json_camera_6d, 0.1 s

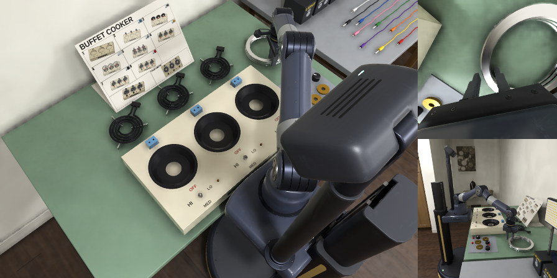R 280 -351 1453, 0 50 86, -18 -85 50, 34. Base. Camera 1118, 0 -50 -87
{"arm": {"position": [0.280, -0.351, 1.453], "rotation": [-0.983, 0.156, -0.095, -0.183, -0.849, 0.496], "gripper": 0.034}, "base": [0.000, 0.000, 0.000]}

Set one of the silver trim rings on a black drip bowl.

{"arm": {"position": [0.280, -0.351, 1.453], "rotation": [-0.983, 0.157, -0.093, -0.183, -0.853, 0.490], "gripper": 0.010}, "base": [0.000, 0.000, 0.000]}
